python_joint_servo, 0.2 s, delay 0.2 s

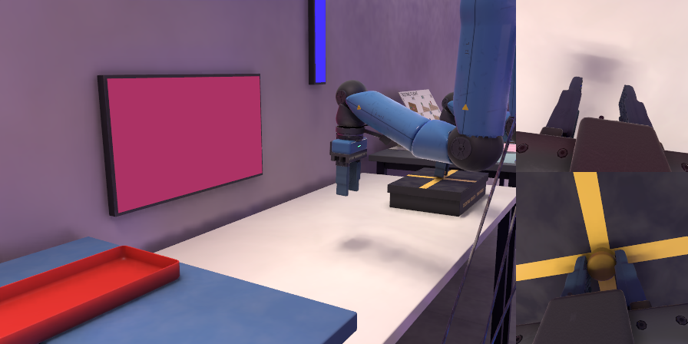R joints 42 -9 113 6 -98 -41, 334 -412 95, 15 0 -99, 0 -100 0, 31. L joints -16 -4 117 0 -110 16, 395 126 139, 5 -2 -100, 0 -100 2, 45. Torso joints 743. Base. Camera -141 1178 403, 60 -78 -18, -79 -61 -3
right.servo_j([0.729, -0.159, 1.980, 0.103, -1.712, -0.712])
right.gripper.move(0.031)
left.servo_j([-0.275, -0.078, 2.049, 0.005, -1.916, 0.275])
left.gripper.move(0.045)
torso.move(0.743)
base.move(0.000, 0.000, 0.000)

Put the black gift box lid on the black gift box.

right.servo_j([0.724, -0.161, 1.977, 0.095, -1.707, -0.709])
right.gripper.move(0.080)
left.servo_j([-0.274, -0.079, 2.051, 0.005, -1.917, 0.275])
